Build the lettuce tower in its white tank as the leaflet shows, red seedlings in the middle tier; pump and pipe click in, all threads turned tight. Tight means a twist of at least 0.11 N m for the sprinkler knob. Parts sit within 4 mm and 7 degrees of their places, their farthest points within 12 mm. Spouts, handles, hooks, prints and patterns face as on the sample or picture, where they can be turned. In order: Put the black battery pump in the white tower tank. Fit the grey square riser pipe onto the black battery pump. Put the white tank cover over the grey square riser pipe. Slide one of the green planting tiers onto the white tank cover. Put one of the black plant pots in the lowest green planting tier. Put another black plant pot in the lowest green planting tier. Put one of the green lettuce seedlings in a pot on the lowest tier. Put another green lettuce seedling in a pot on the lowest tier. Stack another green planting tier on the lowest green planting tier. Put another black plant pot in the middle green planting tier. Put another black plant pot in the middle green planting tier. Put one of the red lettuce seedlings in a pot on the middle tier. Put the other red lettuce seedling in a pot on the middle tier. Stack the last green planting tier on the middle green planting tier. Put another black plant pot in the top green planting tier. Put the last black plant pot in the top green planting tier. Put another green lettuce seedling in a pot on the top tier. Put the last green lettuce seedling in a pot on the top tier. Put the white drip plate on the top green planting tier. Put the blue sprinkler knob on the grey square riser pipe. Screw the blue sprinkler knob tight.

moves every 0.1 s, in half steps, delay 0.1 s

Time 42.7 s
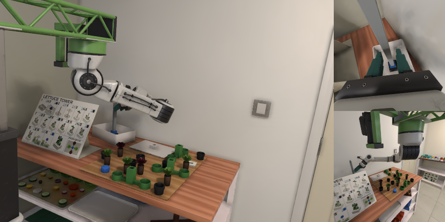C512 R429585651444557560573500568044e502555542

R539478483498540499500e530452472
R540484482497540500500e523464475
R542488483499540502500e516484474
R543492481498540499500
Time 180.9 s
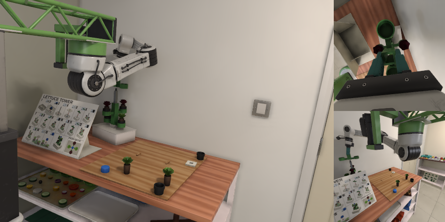C512 R423537655479597516562500578032e474498575

R498518499
R500526497
R501526498
R500526500
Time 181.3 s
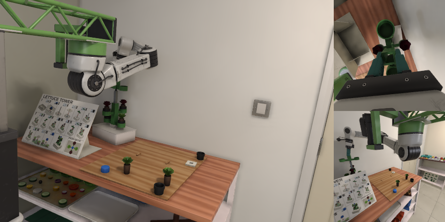C512 R422541655479597516562500578032e475500575

R500522500
R500512500
hold
hold
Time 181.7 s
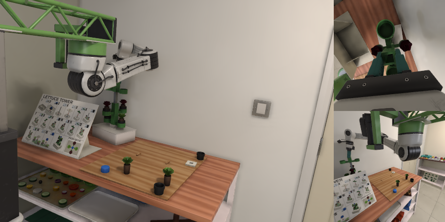C512 R422545655479597516562500578032e476502575

R500514500
R500530500
R501552498
R501562498
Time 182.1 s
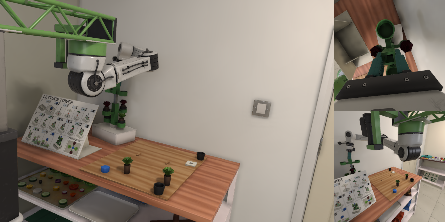C512 R422552655479597516562500578032e477506575

R500560500
R500548500
R500534500
R500522500
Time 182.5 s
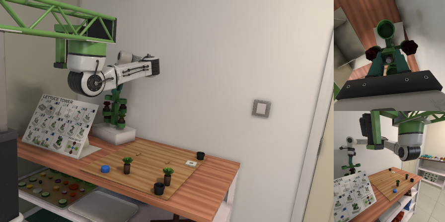C512 R422562655479597516562500578032e478511575

R501510498
R501504498
hold
hold
R500500500500500500500
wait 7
R500500500500500500513
hold
hold
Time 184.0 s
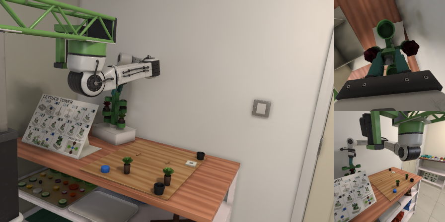C512 R422564655479596516562500578032e479512575

hold
hold
hold
hold
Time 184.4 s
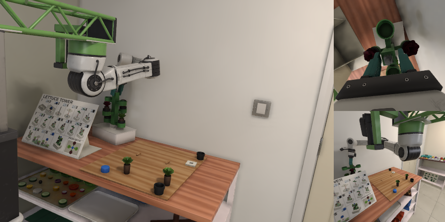C512 R423564655479596516562500578045e479512575

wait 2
R501496498
R502486497
R507472493498500499516
R523458485
R543450477
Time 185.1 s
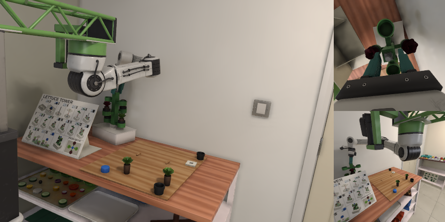C512 R425559653480597516562500578045e480509574

R571464465
R592484457498500499500
R602500452
R602510452498500499500
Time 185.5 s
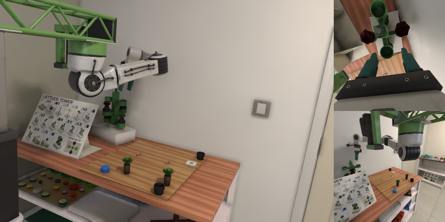C512 R443554645480597515562500578061e491507562

R603520455498502499500
R601526454
R600530455498500499500
R600532455
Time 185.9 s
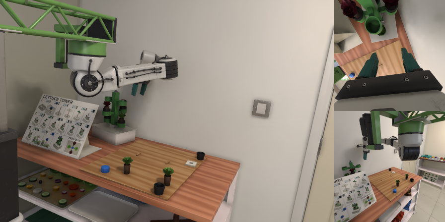C512 R464559635481597515563500578061e502511548

R599534457497500498500
R600536455
R599536457500500497500
R597538456500502497500
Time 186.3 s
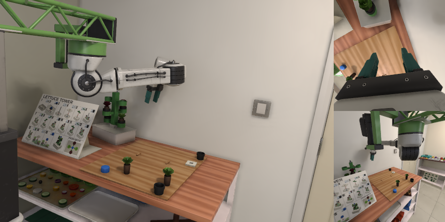C512 R486567626482597514563500578061e509515536

R596542458
R596544458498500499500
R596544458497500498500
R595544459
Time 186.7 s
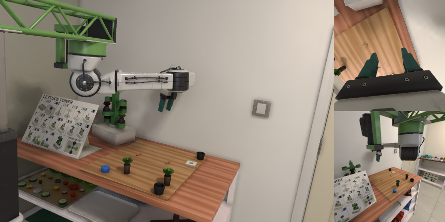C512 R506576617483598513563501578061e513521527

R592548460
R592550460500500497500
R592552460
R591554461
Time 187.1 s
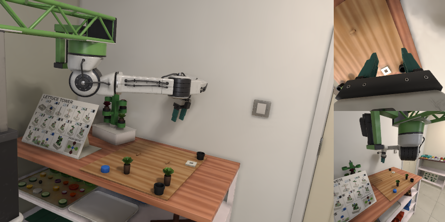C512 R526587608484598512563500578061e514527521

R591558461500502497500
R588560462
R584564464500500497500
R581568464497500498500
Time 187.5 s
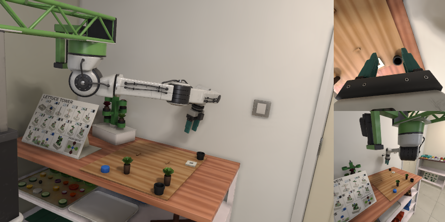C512 R543598601485598512564500577061e514533520

R571572469
R559572475
R538560485
R517542493
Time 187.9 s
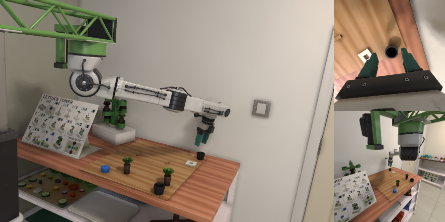C512 R557613595485598511564501577061e512541527

R506520499
R502506501
hold
hold
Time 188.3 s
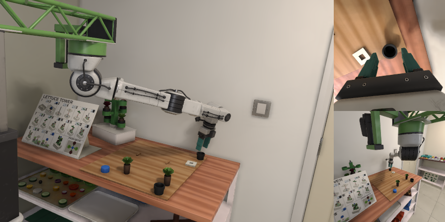C512 R559618594486598511564501577061e510544530

hold
hold
hold
R497498500
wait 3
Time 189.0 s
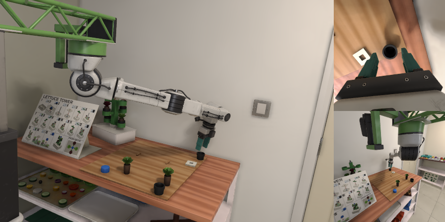C512 R558617594486598511564501577061e510544529

R500510500
R500522500
R500532500
R500534500
R500530500
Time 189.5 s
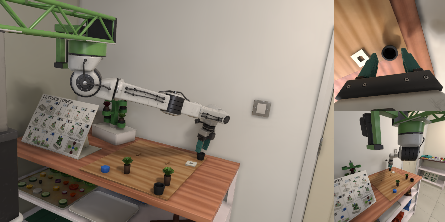C512 R558622594486598511564501577061e509548532

R500522500
hold
hold
hold
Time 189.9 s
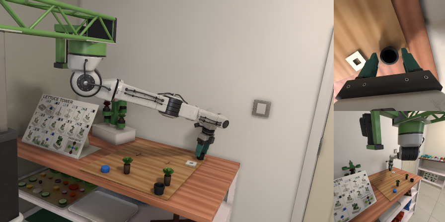C512 R558626594486598511564501577061e508549533

R500500500500500500481
hold
hold
hold
hold
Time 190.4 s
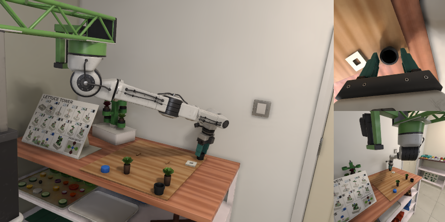C512 R558626595486598511564501577047e508549533

hold
hold
hold
R500484500
R500466500
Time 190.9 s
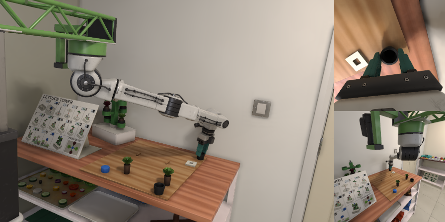C512 R558626595486598511564501577045e508549533

R497438500
R490420503
R475404512
R459402520
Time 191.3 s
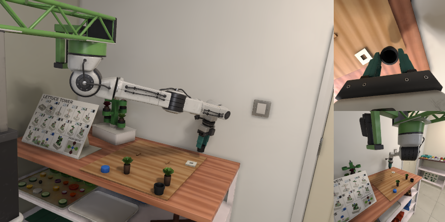C512 R556610596486598511564500577045e512540526

R446406525500500500500
R438412529
R431416532
R427422534
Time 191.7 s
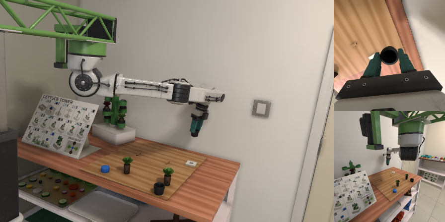C512 R543591602487599511564500577045e514529521

R424426535
R420428537
R419432538
R418434540
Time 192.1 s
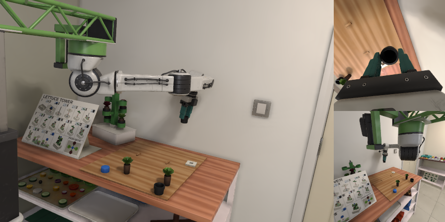C512 R527575610487599511564500577045e514520523

R415438541
R414440539
R412442541
R412444541
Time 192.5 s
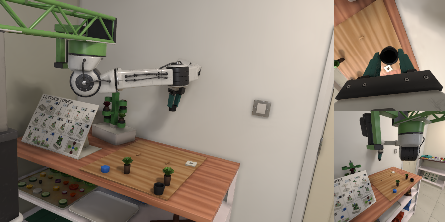C512 R508563618487599511564500577045e511513530

R411446543
R408448543
R408450543
R408454543
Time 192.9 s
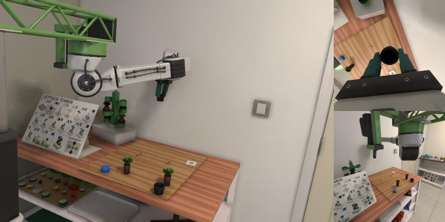C512 R489552627487599511564500577045e506506540

R407456545
R406458544
R404462545
R404466545
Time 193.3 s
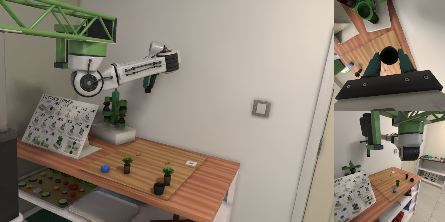C512 R469543637486599511564501577045e497500552

R403468547
R402472546
R401478547
R399484546
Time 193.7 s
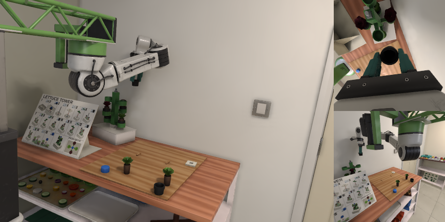C512 R448537647487599511564501577045e485497565

R399492546
R401500547
R402512546
R404528545
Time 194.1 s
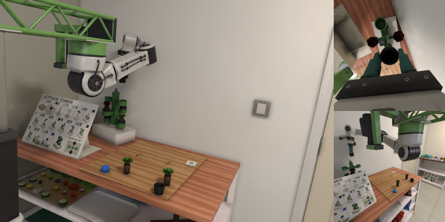C512 R426537657486599510564501577045e469497578

R415552541
R430570534
R452578523
R471574514
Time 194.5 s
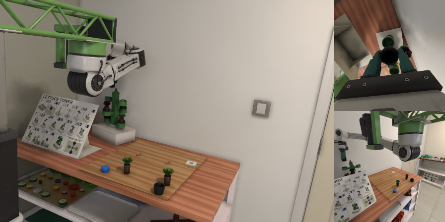C512 R412548664487599510564501577045e459502585

R487558505
R494538501
R500518500
hold
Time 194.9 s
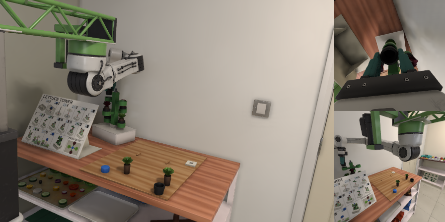C512 R409560665486598511564500577045e457509587

hold
hold
R500510497
R501522496
R500532497
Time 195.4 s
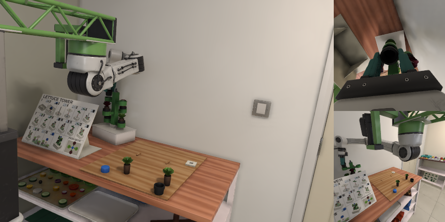C512 R409561665486598511564500577045e458509587

R500534500
R500528500
R501520498
R501510498
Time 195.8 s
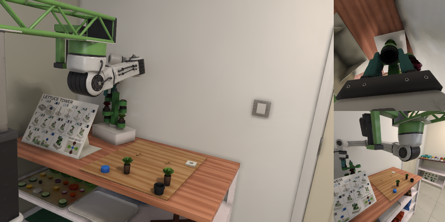C512 R410568665486598511564500577045e459513587

hold
hold
R498500499498500499511
hold
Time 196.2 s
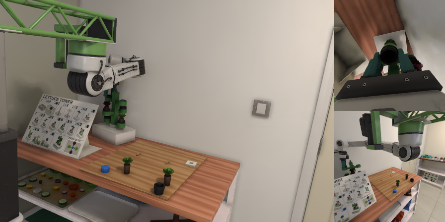C512 R410569665487599510564501577045e459514587

hold
hold
hold
hold
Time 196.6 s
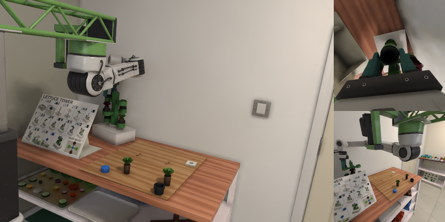C512 R409569665487599510564501577056e458514587

hold
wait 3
R501484498
R505466496502500501505
R510442490502502501500
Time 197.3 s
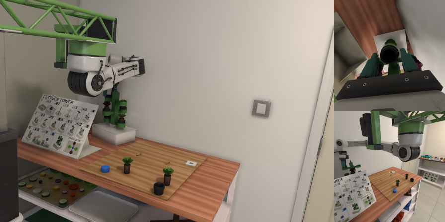C512 R410566664487599511564500577056e459512587

R517426480
R528416461498502499500
R539418442500504500500
R547434426500504500500
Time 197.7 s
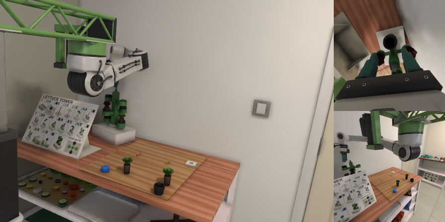C512 R416549657487598511566500575061e467502581

R551452414500504500500
R554472406
R555484402498504499500e580476422
R556496400497504500500e575480418
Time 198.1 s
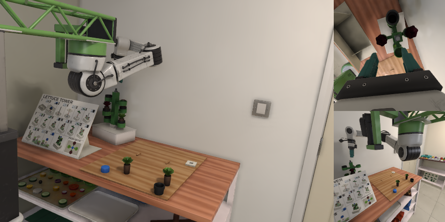C512 R427542638488598512568499574061e484495565

R553504400
R553512400499504502500
R553516400
R553520400498504499500
